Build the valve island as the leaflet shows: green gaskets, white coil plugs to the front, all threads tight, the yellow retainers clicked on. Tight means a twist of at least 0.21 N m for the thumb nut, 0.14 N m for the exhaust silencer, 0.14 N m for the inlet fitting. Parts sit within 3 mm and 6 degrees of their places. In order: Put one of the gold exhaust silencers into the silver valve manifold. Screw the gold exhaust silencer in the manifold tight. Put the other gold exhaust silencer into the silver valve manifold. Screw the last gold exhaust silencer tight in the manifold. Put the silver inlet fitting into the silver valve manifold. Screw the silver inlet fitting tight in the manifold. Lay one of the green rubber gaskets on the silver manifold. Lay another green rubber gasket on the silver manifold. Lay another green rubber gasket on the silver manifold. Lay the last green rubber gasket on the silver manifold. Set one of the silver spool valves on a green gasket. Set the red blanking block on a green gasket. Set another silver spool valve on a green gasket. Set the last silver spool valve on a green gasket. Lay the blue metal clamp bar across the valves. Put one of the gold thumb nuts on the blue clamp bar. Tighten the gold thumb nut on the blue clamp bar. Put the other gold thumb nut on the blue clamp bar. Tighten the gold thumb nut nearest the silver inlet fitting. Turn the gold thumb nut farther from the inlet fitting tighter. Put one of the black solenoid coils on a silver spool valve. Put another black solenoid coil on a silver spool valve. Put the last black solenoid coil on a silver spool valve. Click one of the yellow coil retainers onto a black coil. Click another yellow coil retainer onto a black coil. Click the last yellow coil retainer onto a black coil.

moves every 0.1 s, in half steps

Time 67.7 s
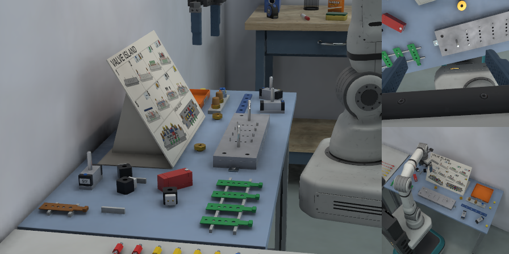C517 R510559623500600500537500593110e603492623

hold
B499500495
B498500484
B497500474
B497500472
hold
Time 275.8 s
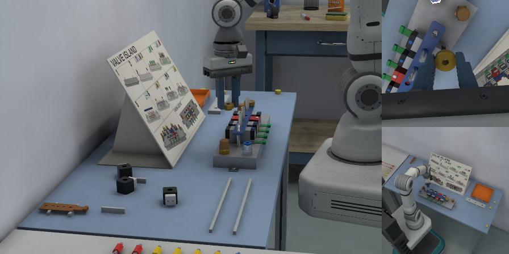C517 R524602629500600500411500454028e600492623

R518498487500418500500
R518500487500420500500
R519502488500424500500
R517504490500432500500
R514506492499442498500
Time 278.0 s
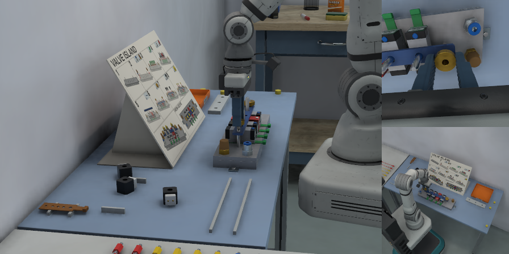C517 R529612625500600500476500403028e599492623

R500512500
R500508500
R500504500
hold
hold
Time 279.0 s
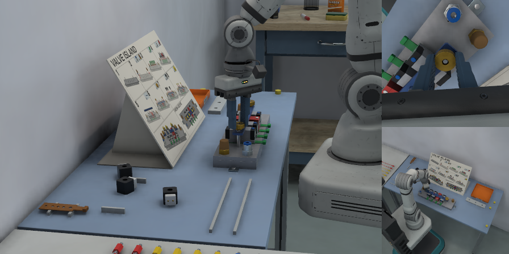C517 R529614625500600500412500452027e597492623

R500502500500622500500
R499502498500620500500
R499502498500620500500
R499502498500622500500
R499502498500622500500
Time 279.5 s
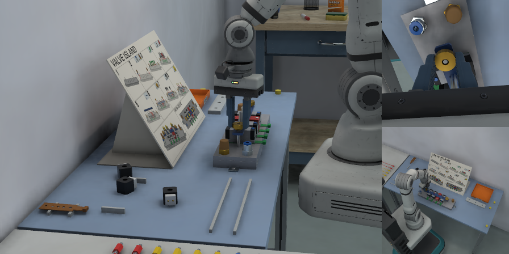C517 R529614625500600500415500552027e598492623

R499502498500622500500
R499502498500620500500
R499502498500622500500
R499502498500622500500
R497502500500622500500
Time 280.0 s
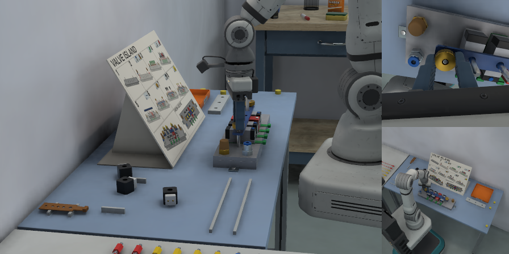C517 R529614625500600500503500600027e597492623

R497502500500620500500
R497500500500620500500
R497500500500622500500
R498500501500622500500
R498500501500622500500
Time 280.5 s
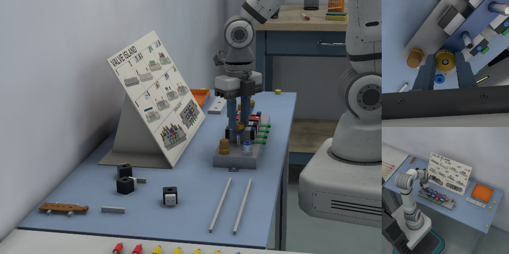C517 R529614625500600500588500547027e597492623

R498500501500620500500
R498500501500620500500
R498500501500622500500
R498500501500622500500
R500500500500620500500
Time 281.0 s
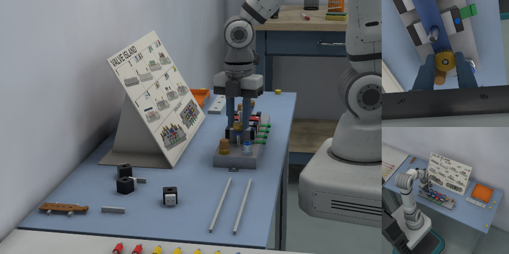C517 R529614625500600500585500447027e597492623

R500500500500620500500
R500500500500620500500
R500500500500612500500
R500500500500574500500
hold
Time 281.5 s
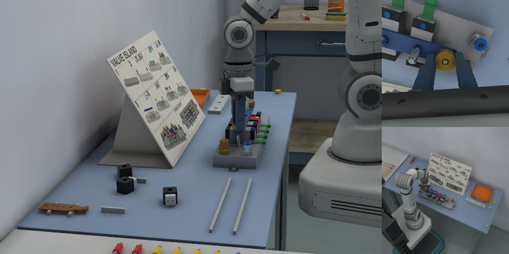C517 R529614625500600500516500401027e597492623

hold
hold
R500500500500500500510
R500500500500500500508
hold
hold
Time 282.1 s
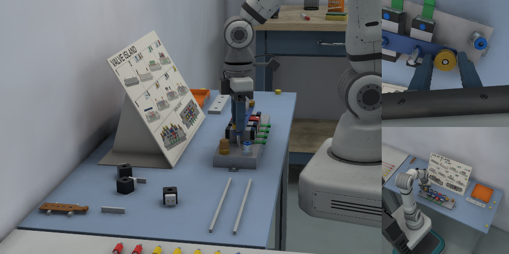C517 R529614625500600500516500401035e597492623

R500500500500474500500
R500500500500426500500
R500500500500390500500
R500500500500376500500
R500500500500374500500
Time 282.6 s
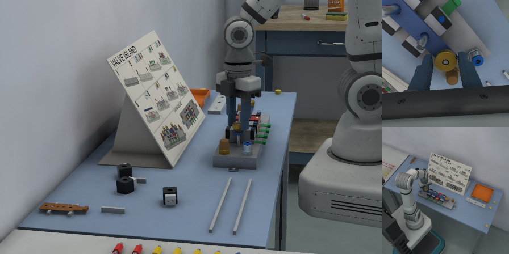C517 R529614625500600500572500431035e597492623

R500500500500374500500
R500500500500374500500
R500500500500374500500
R500498500500372500500
R500498500500372500500
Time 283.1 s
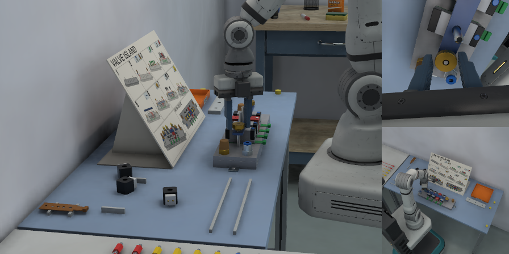C517 R529614625499600500594500534035e597492623

R500500500500374500500
R500500500500374500500
R500500500502374499500
R500500500502374499500
R500500500500374500500
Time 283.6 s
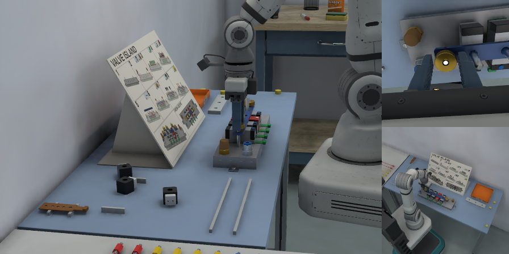C517 R529614625500600500512500599035e597492623

R500500500499374498500
R501500502500374500500
R500500500500372500500
R500500500500372500500
R500498500500374500500
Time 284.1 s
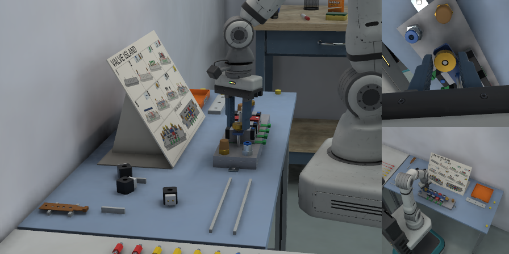C517 R529614625500600500416500554035e597492623

R500500500500374500500
R500500500500374500500
R500500500500374500500
R500500500500374500500
R500498500500374500500
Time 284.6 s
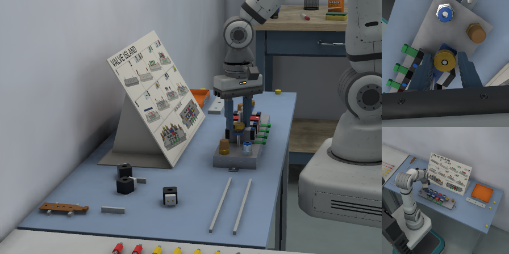C517 R529614625500600500414500450035e597492623

R500500500500374500500
R500500500500400500465
R500500500500446500500
hold
R500500500
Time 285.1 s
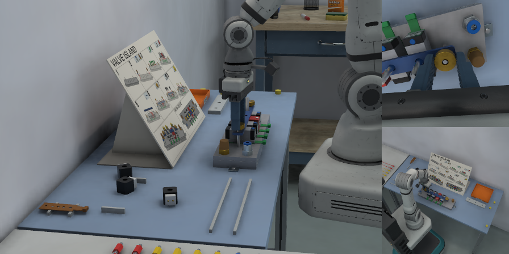C517 R529614625500600500465500406029e597492623

hold
hold
R500500500500526500500
R500500500500574500500
R500500500500612500500
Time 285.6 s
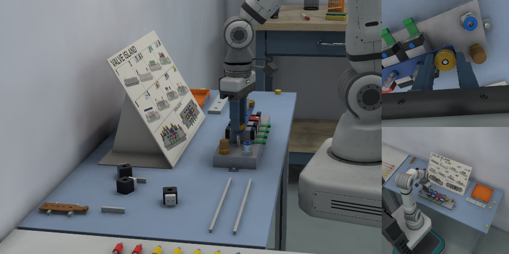C517 R529614625500600500445500416028e597492623

R500500500500624500500
R500500500500626500500
R499500498500626500500
R499500498501626502500
R499500498501626502500
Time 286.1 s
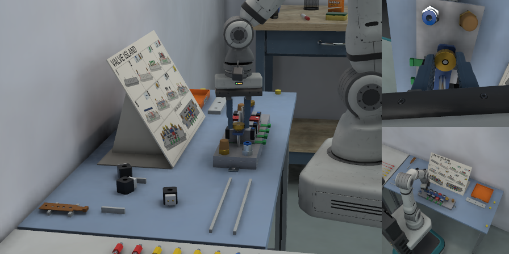C517 R529614625500600500401500511028e597492623

R499500498500628500500
R499500498500628500500
R499500498500626500500
R499500498501626502500
R499500498501626502500
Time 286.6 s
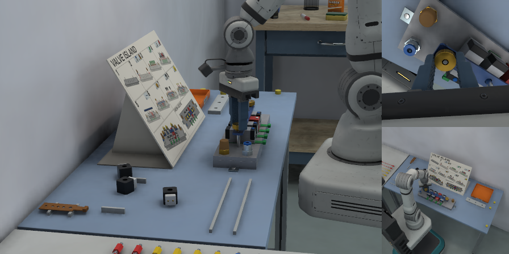C517 R529614625500600500465500594028e597492623

R497500500501626502500
R497500500501626502500
R497500500501628502500
R497500500501628502500
R498500501501626502500
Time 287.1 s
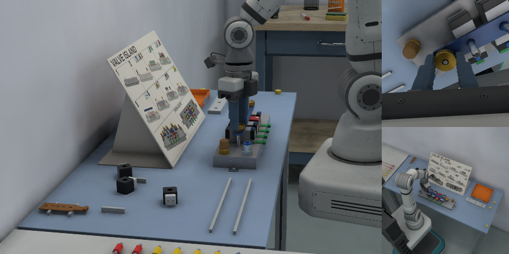C517 R529614625500600500569500573028e597492623

R498500501501626502500
R498500501500626500500
R498500501500626500500
R498500501502626499500
R498500501502628499500
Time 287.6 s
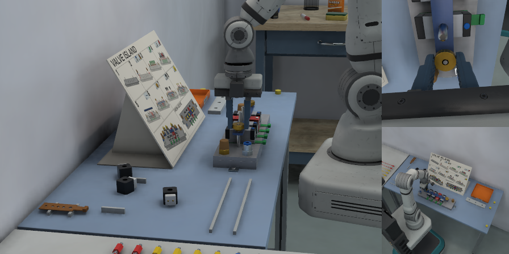C517 R529614625500600500596500472028e597492623

R500500500500628500500
R500500500500626500500
R500500500500626500500
R500500500500600500500
R500500500500554500500
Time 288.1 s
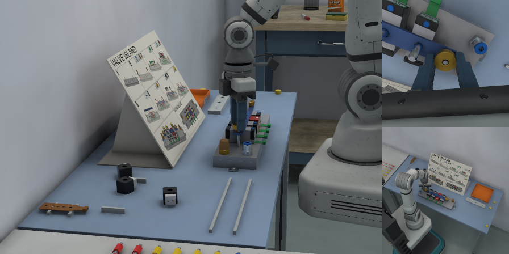C517 R529614625500600500523500403028e597492623

hold
hold
hold
R500500500500500500510
R500500500500500500506
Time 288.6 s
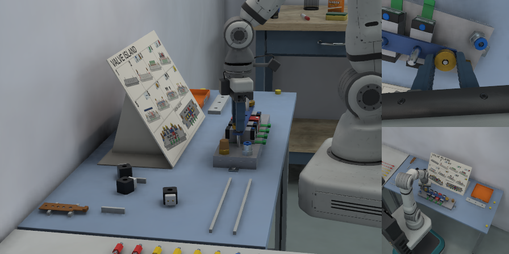C517 R529614625500600500516500401034e597492623

hold
hold
hold
hold
R500498500500474500500
R500498500500426500500
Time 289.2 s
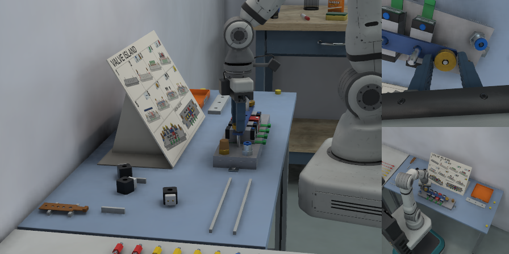C517 R529614625500600500521500402034e597492623

R500500500500390500500
R500500500500376500500
R500500500500374500500
R500500500500372500500
R500500500500372500500
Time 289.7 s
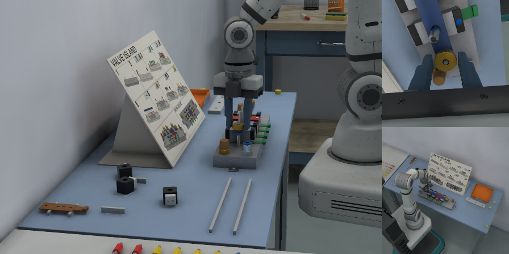C517 R529614625500600500595500469034e597492623

R500500500500374500500
R500500500500374500500
R500500500500374500500
R500500500500374500500
R500500500500374500500
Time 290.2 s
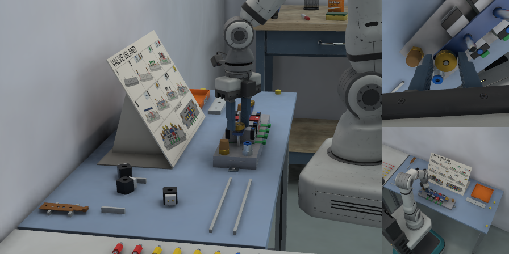C517 R529614625499600500570500571034e597492623

R500500500500374500500
R500500500502374499500
R500498500502374499500
R500498500500372500500
R500500500500372500500
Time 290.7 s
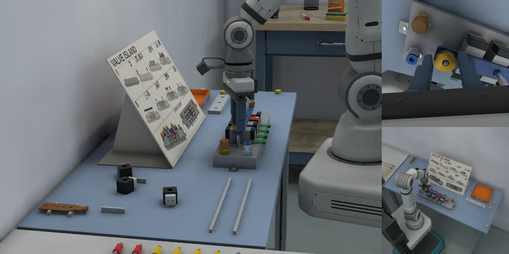C517 R529614625500600500468500595034e597492623

R501500502500374500500
R500500500500374500500
R500500500500374500500
R500500500500374500500
R500500500500374500500
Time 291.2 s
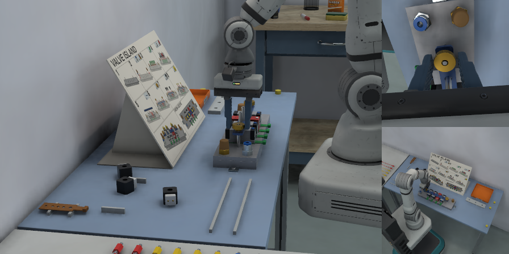C517 R529614625500600500401500514034e597492623

R500500500500374500500
R500500500500374500500
R500500500500372500500
R500498500500372500500
R500498500500400500465
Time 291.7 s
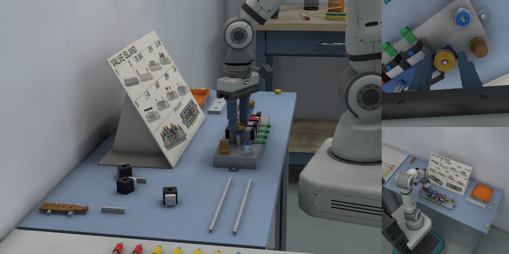C517 R529614625500600500444500417034e597492623

R500500500500448500500
hold
hold
R500500500500526500500
R500500500500574500500
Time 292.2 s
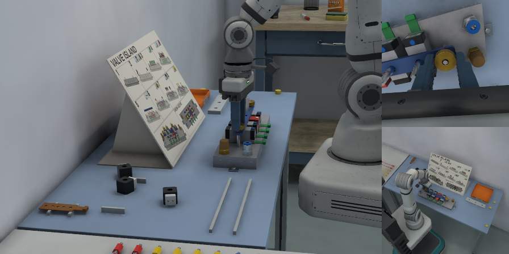C517 R529614625500600500459500409029e597492623

R500500500500612500500
R500500500500626500500
R500500500500626500500
R500500500500626500500
R499500498500626500500
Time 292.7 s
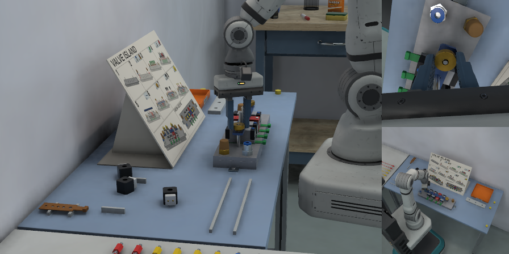C517 R529614625500600500401500489029e597492623

R499500498500626500500
R499500498500626500500
R499500498500626500500
R499500498500628500500
R499500498502628499500
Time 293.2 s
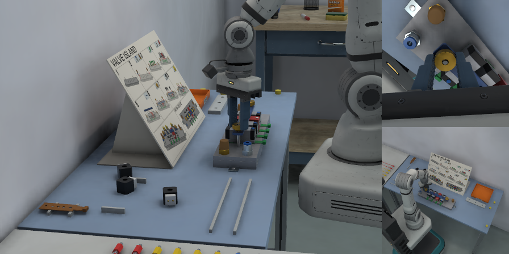C517 R529614625500600500446500584029e597492623

R499500498502626499500
R499500498500626500500
R497500500501626502500
R497500500501626502500
R498500501501626502500
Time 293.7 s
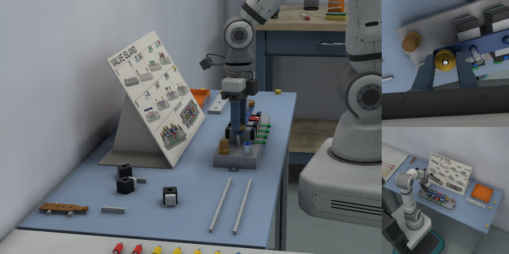C517 R529614625500600500551500586029e597492623

R498500501500628500500
R498500501500628500500
R498500501502626499500
R498500501502626499500
R500500500502626499500
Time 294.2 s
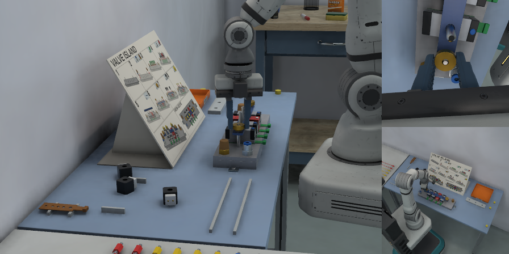C517 R529614625500600500600500493029e597492623

R500500500500626500500
R500500500500626500500
R500500500500628500500
R500500500500628500500
R500500500500600500500
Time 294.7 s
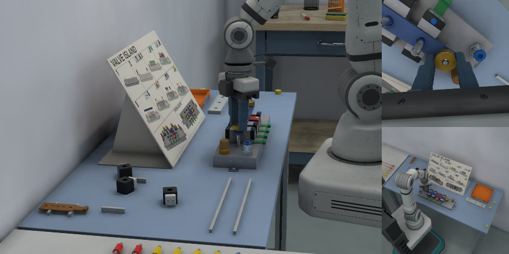C517 R529614625500600500538500408029e597492623

R500500500500552500500
R500500500500516500500
hold
hold
R500500500500500500510
R500500500500500500506
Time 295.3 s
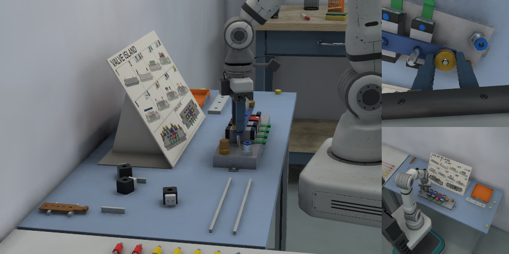C517 R529614625500600500516500401029e597492623

hold
hold
R500500500500492500500
R500500500500450500500
R500500500500406500500
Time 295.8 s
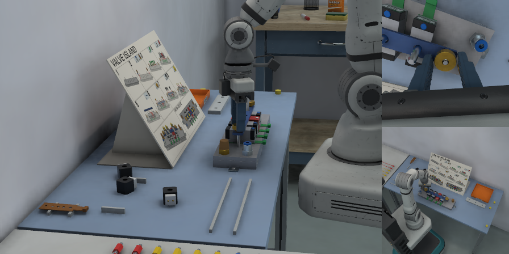C517 R529614625500600500528500404035e597492623

R500500500500380500500
R500500500500374500500
R500500500500372500500
R500500500500374500500
R500500500500374500500
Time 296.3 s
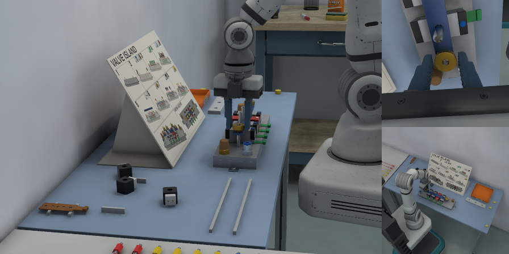C517 R529614625500600500598500479035e597492623

R500500500500374500500
R500500500500374500500
R500500500500374500500
R500498500500372500500
R500498500500372500500
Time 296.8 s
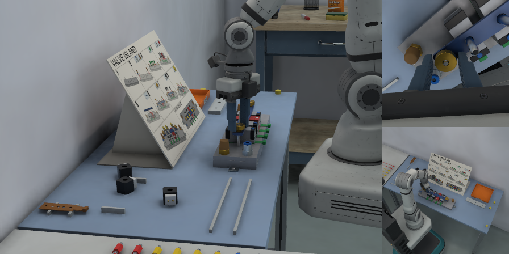C517 R529614625499600500562500578035e597492623

R500500500500374500500
R500500500502374499500
R500500500502374499500
R500500500500374500500
R500500500499374498500
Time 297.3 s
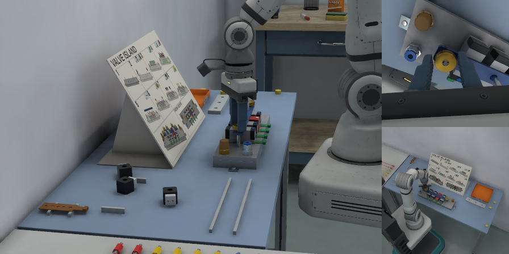C517 R529614625500600500458500591035e597492623

R500500500500374500500
R500500500500374500500
R501500502500372500500
R500500500500372500500
R500500500500374500500
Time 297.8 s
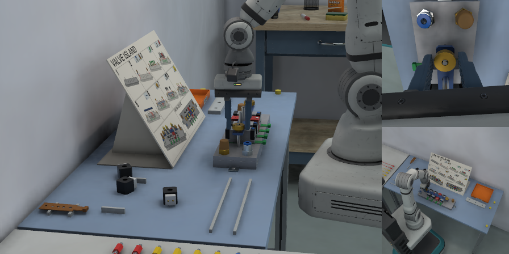C517 R529615625500600500400500502035e597492623

R500498500500374500500
R500498500500374500500
R500500500500374500500
R500500500500382500465
R500500500500422500500
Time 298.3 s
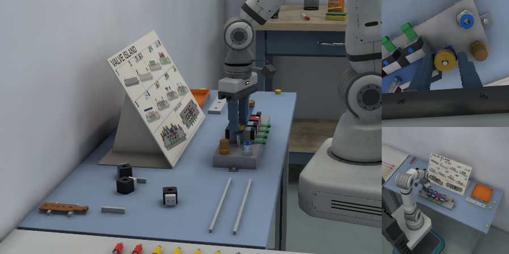C517 R529614625500600500451500413034e597492623

R500500500500468500500
hold
R500500500500508500500
R500500500500550500500
R500500500500596500500
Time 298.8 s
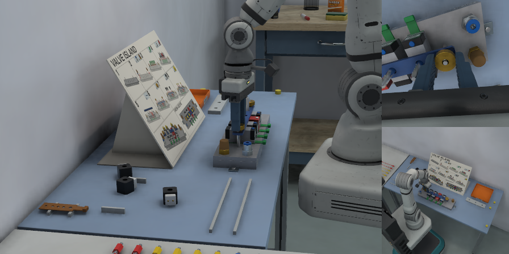C517 R529614625500600500453500412027e597492623

R500500500500622500500
R500500500500626500500
R500500500500626500500
R499500498500626500500
R499500498500626500500
